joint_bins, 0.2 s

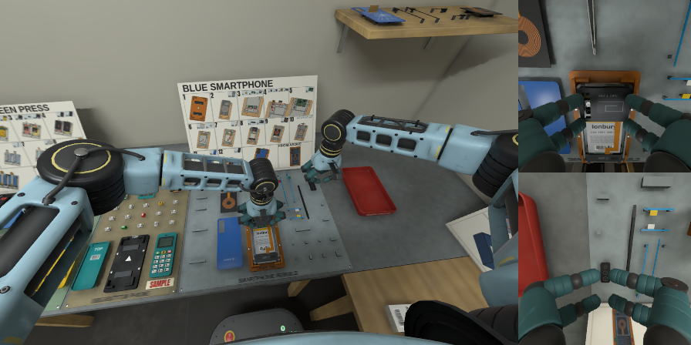R joints 89 51 -106 91 89 -74 -50, 508 -266 76, 0 0 -100, -1 100 0, 8, tips 18 -12 109, 19 12 109, -19 12 109, -19 -13 109. L joints 87 3 -112 86 -92 67 -7, 407 -54 31, 0 -1 -100, -1 -100 1, 48, tips 19 32 116, 19 -32 116, -19 -32 116, -19 32 116. Torso joints 689. Base. Head -8 50. Camera 131 -12 601, 64 -8 -77, -13 -99 0

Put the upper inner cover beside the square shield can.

128 128 128 128 128 128 128 19 128 128 128 128 128 128 128 128 128 128 128 128 127 127 127 127 127 127 129 76 128 128 128 128 128 128 128 128 128 128 128 128 128 128 128 128 128 128
